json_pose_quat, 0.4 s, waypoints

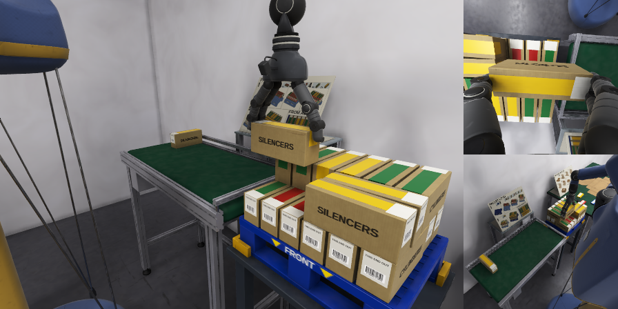R 266 -743 246, 0 0 -100, 44 90 0, 152, tips 0 -97 173, 15 96 174, -15 96 174. Base. Camera -343 -879 372, 87 39 -30, 41 -91 -2
{"arm": {"position": [0.266, -0.743, 0.246], "rotation": [0.000, -0.226, -0.974, 0.000], "gripper": 0.152, "thumb": [0.000, -0.097, 0.173], "index": [0.015, 0.096, 0.174], "middle": [-0.015, 0.096, 0.174]}, "base": [0.000, 0.000, 0.000]}

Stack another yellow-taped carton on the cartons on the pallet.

{"arm": {"position": [0.267, -0.742, 0.210], "thumb": [0.000, -0.068, 0.182], "index": [0.015, 0.071, 0.182], "middle": [-0.015, 0.071, 0.183]}}
